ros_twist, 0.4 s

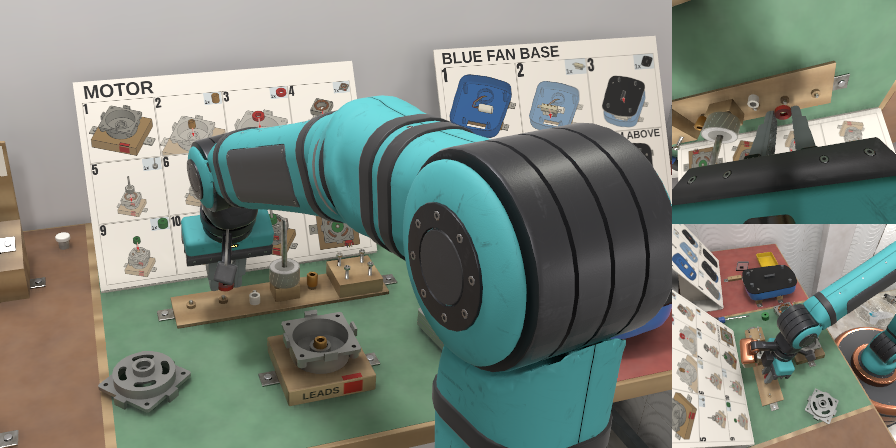R 701 -45 47, 38 -8 -92, 20 98 0, 21. Camera -180 280 655, 76 -43 -49, -48 -88 2

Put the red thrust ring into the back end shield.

twist: {linear: {x: -0.180, y: -0.053, z: 0.065}, angular: {x: 0.00, y: 0.00, z: 0.00}}
gripper: {position: 0.000}
